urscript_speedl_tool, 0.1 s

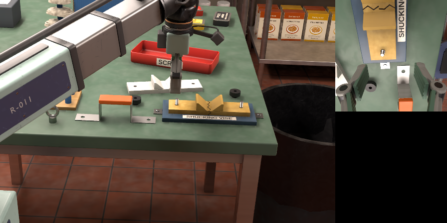R 40 561 1219, -1 100 0, -2 0 -100, 68. Base. Camera 653, 2 46 89, 100 -4 0

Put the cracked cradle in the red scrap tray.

speedl(in_tool([0.214, -0.044, 0.068, 0.00, 0.00, 0.00]), a=5)
rq_move(73)
set_base([0.000, 0.000, 0.00])
